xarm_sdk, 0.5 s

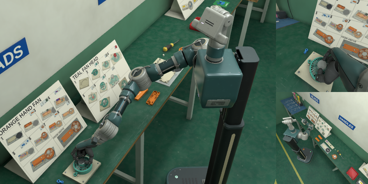R 661 208 42, 17 44 -88, 93 -37 -1, 18, tips 18 24 106, 17 68 108, 7 45 63, -10 43 55, -22 41 51. Base. Camera 419 1184 1337, -2 -75 -66, -100 3 0
arm.set_servo_cartesian([660.7, 208.5, 41.8, -179.4, -28.4, 68.0])
arm.set_gripper_position(157)
arm.move_thumb(18.4, 23.8, 106.2)
arm.move_index(16.9, 68.1, 108.2)
arm.move_middle(6.7, 45.1, 63.0)
arm.move_ring(-10.0, 43.3, 55.4)
arm.move_little(-21.8, 41.3, 50.7)
base.move(0.0, 0.0, 0.0)

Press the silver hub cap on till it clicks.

arm.set_servo_cartesian([659.6, 207.7, 22.9, -179.4, -28.1, 67.9])
arm.set_gripper_position(23)
arm.move_thumb(18.0, 40.2, 100.5)
arm.move_index(20.2, 50.9, 99.9)
arm.move_middle(6.7, 44.3, 62.6)
arm.move_ring(-10.2, 43.6, 55.2)
arm.move_little(-21.3, 41.3, 50.7)
base.move(0.1, 0.1, 0.0)
